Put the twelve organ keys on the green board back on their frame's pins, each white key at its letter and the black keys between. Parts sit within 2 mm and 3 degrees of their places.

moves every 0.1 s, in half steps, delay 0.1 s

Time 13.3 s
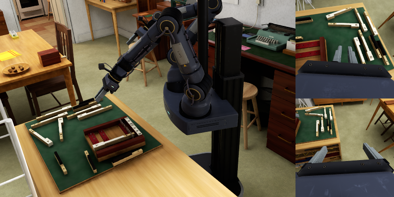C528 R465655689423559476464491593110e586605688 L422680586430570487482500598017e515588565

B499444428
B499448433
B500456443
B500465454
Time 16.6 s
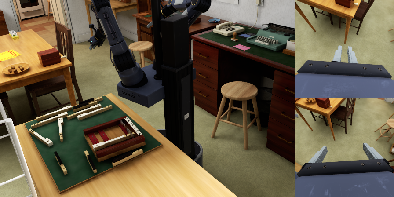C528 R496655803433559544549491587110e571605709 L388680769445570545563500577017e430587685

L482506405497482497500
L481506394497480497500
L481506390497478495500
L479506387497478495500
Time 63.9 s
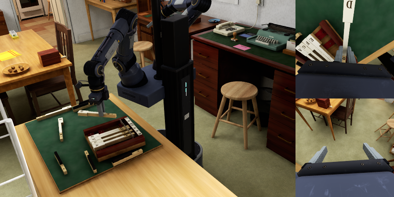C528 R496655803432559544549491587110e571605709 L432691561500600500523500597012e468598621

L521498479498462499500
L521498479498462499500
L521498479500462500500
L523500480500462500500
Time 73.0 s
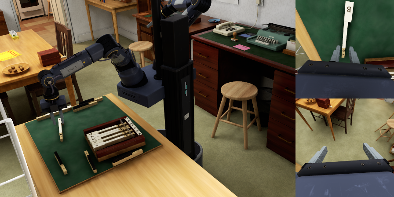C528 R496655803433559544549491587110e571605709 L379698560500600500596500529026e445620598

L500538500
L500536500
L499532502
L499520502
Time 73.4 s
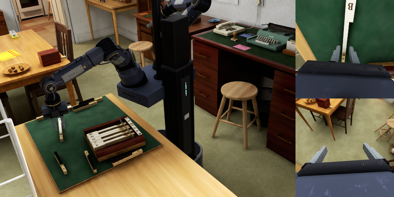C528 R496655803433559544549491587110e571605709 L379706559500600500596500529026e444623596

L501512502
hold
hold
L499498502500500500474
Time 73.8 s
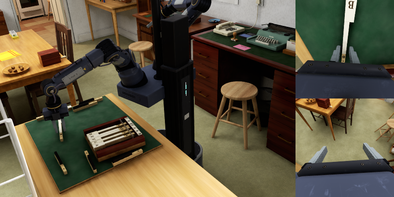C528 R496655803433559545549491587110e571605709 L379709559500600499596500529026e444625595

hold
hold
hold
hold
hold
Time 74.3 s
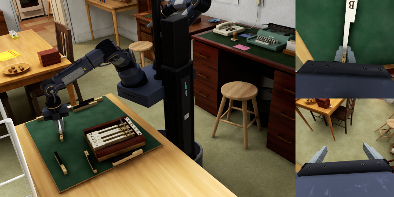C528 R496655803433559545549491587110e571605709 L379709559500600500596500529011e444625595

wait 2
L501480502
L501460502
L506436500500496500500
L514424494500490500500
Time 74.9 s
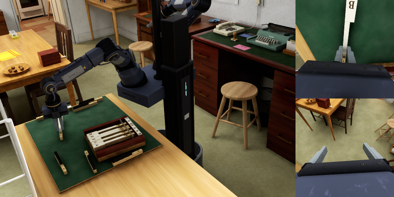C528 R496655802433559545549491587110e571605709 L379705559500600500596500529011e444623596

L529426488500482500500
L541440483500474500500
L553466476500468500500
L560488474500464500500
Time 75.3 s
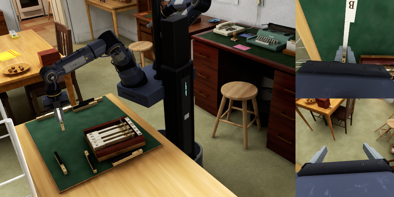C528 R496655803433559545549491587110e571605709 L384691557500600499592501540011e448616600

L562498473500460500500
L562498473500460500500
L562498473500460500500e530498503
L562498473500460500500
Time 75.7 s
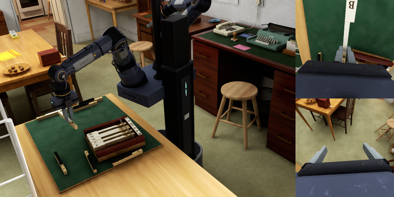C528 R496655803433559545549491587110e571605709 L397689551500600500577500564011e454613602

L562498473500462500500
L563498471501460498500
L561498472501462498500
L562498473498462499500
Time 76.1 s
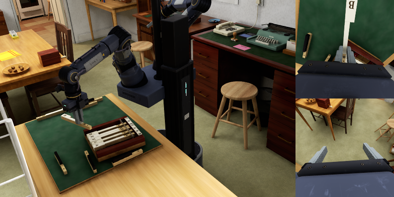C528 R496655803433559545549491587110e571605709 L410689544500600500555500583011e459613603

L562498473498460499500
L562498473500460500500
L561500472500462500500
L562498473500460500500
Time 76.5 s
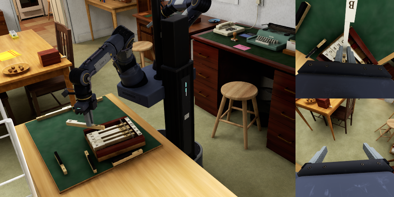C528 R496655803433559545549491587110e571605709 L423689538501600500529500596011e463613603

L560498474500460500500
L561498472500462500500
L561498472498462499500
L560498474498462499500
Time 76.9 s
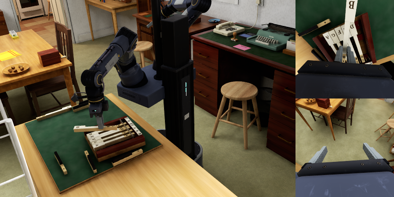C528 R496655803433559544549491587110e571605709 L436689532500600500501500600011e467615602

L560498474500462500500
L562498473500460500500
L553504476500466500500
L546510480498470499500
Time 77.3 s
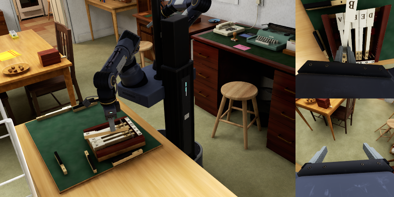C528 R496655802432559544549491587110e571605709 L449690526500600500472500596011e470619600

L531514486498480499500
L521512492500488500500
L509506497500494500500
hold
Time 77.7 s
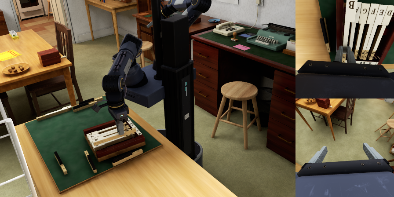C528 R496655803433559544549491587110e571605709 L457692522500600500457500590011e472623598

hold
hold
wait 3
L498498501
hold
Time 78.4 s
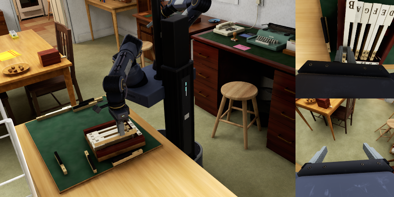C528 R496655803433559544549491587110e571605709 L457693522500600500456500590011e472623598

hold
hold
L501502504
L503504505500498500500
L501508502
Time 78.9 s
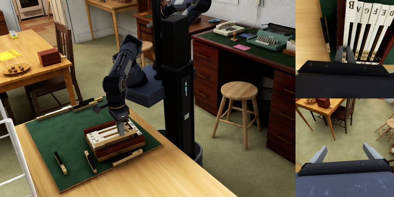C528 R496655803433559545549491587110e571605709 L457693522500600500456500590011e472623598

L499510502
L499514502
L499516502
L499518502
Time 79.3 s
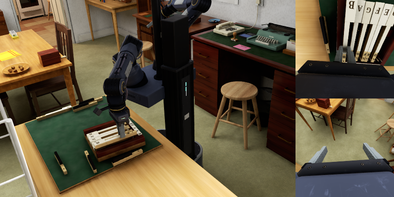C528 R496655803433559545549491587110e571605709 L457696522500600500455500590011e472624598

L499518504500502500500
L499516504
L501514502
L499510502
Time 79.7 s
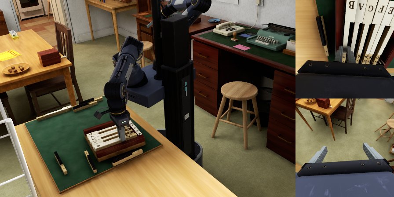C528 R496655803433559545549491587110e571605709 L457700522500600500456500590011e473625597

L499506502
L499502502
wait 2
L499500502500500500510
L499500502500500500506
hold
